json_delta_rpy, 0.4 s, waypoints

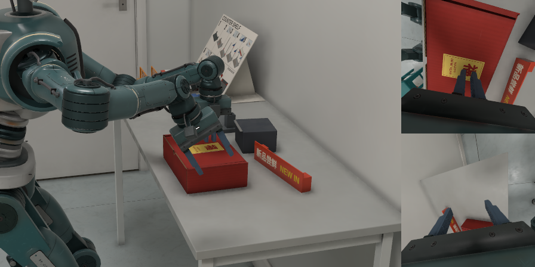R 429 -329 962, 48 0 -88, -88 0 -48, 75. L 518 -1 888, 0 0 -100, 100 1 0, 12. Base. Camera -7 -1733 1594, 26 90 -36, 96 -27 1

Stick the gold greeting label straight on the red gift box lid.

{"right": {"position": {"x": 0.0, "y": 0.1, "z": 0.1}}, "left": {"position": {"x": 16.7, "y": 1.8, "z": -14.9}, "rotation": {"roll": 0.1, "pitch": -0.5, "yaw": 1.0}}}
